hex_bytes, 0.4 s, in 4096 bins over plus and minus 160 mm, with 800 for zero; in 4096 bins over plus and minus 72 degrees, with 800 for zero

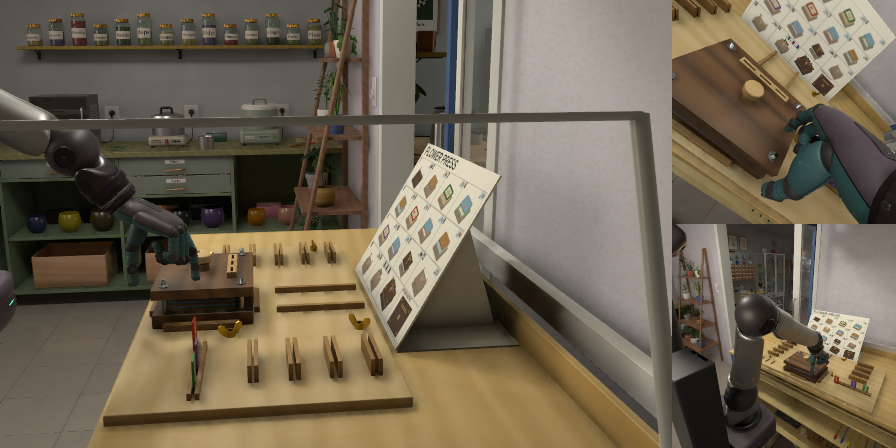R -272 328 1057, 2 100 1, 97 -2 24, 53, tips 15 1 124, 15 95 126, 6 43 74, -10 41 66, -21 39 59. Base. Camera 427, 0 23 97, 100 1 0

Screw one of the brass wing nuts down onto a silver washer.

7129506FF80D7F199AB887FD8BB8077FC754806800800800800800800800800800800800800
